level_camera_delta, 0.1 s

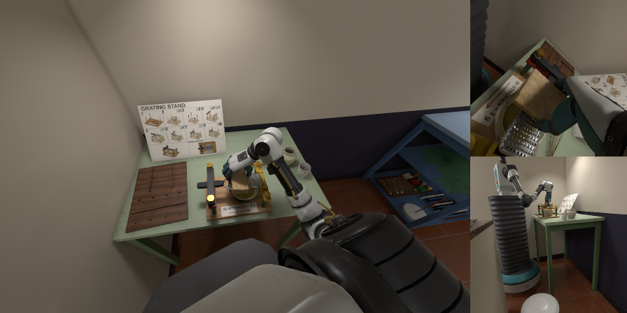R 15 548 369, -2 100 8, -99 0 -16, 61, tips 16 7 124, 21 84 125, 5 83 125, -13 82 121, -28 81 110. Base. Head -26 49. Camera 1548, 0 75 66, 100 0 0

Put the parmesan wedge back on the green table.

R560505508499500499485t501543490i500478496m500488498r500494500 B500500500
